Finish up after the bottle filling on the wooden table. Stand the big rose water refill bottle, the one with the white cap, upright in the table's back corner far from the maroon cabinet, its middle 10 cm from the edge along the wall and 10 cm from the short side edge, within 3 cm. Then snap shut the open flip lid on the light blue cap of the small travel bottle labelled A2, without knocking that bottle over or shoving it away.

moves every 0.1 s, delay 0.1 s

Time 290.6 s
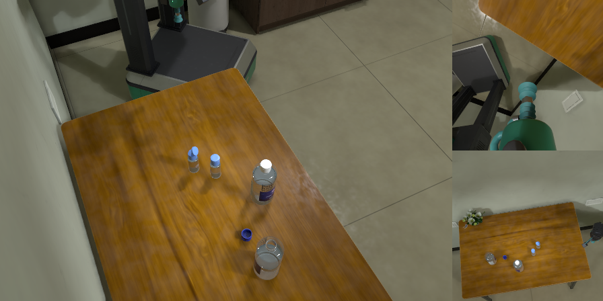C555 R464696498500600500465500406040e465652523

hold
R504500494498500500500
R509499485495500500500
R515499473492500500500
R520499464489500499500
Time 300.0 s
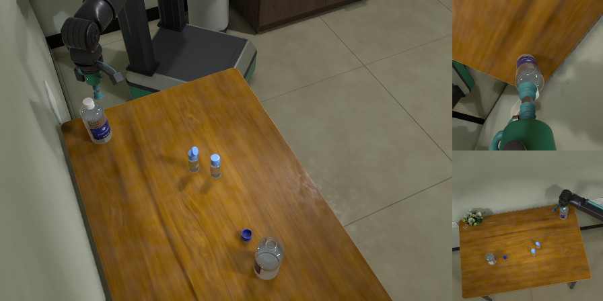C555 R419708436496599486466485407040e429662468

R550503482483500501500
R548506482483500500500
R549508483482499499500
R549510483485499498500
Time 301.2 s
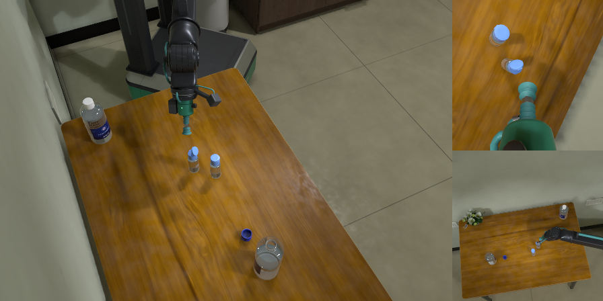C555 R475722415502586449465453419040e475680464

R504502499500500499500
hold
hold
R503503494
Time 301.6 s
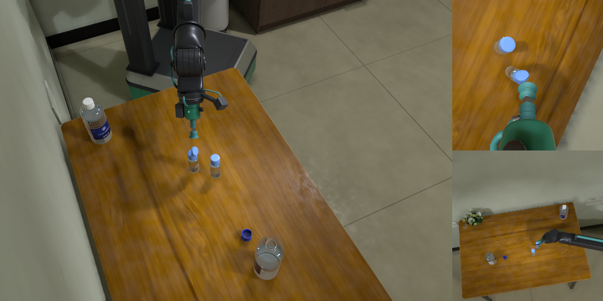C555 R477723415502586449465453419040e475680464

R506507488
R507510487
R505512489
R503511493499500501500
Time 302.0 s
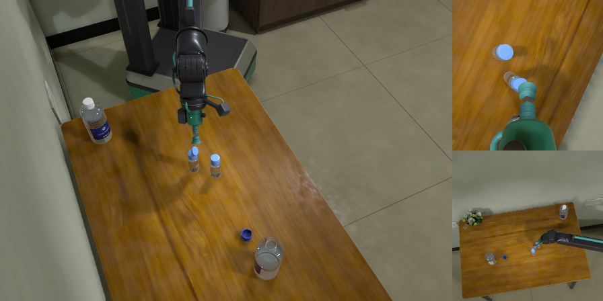C555 R480726410502586449464453419040e477684459

R500510497
R496508501
R492507502
R492506502
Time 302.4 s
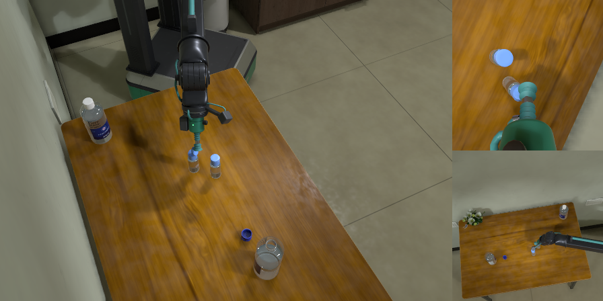C555 R479730409502586448465452420040e476687459

R494505502
R495505501
R496506501
R497506501
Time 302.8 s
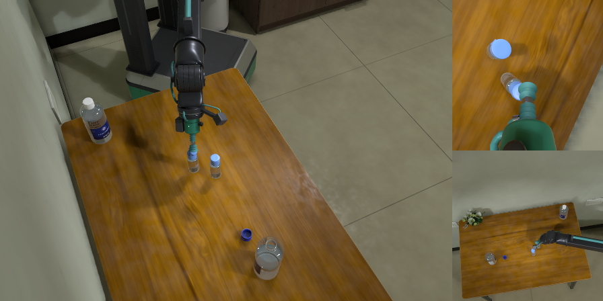C555 R476732410502586448465452420040e474689460

R497506501
R498505500
R499504499
R500502499
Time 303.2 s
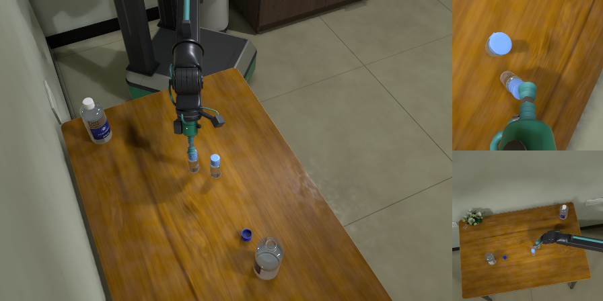C555 R475735410502586448465452419040e474691460

R500501500
hold
hold
R500491503
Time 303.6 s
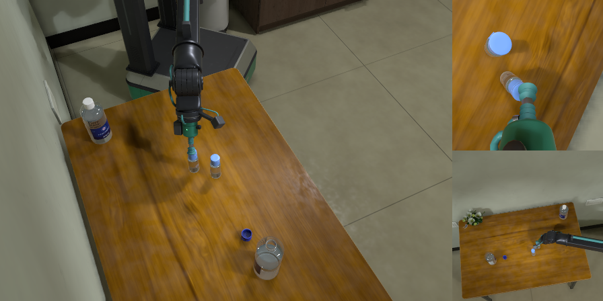C555 R475735410502586448465452420040e474692460

R500480507
R500468512
R499463516
R499460518
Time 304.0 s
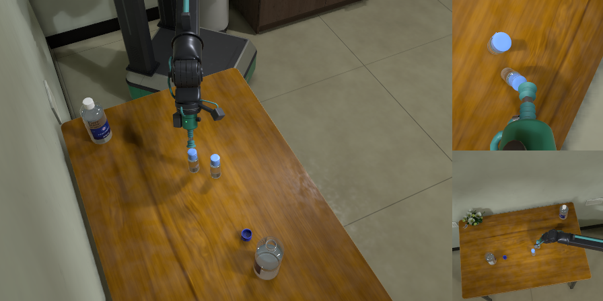C555 R475725414502586448465452419040e474681464

R499462519
R500469517
R500477515
R500487508
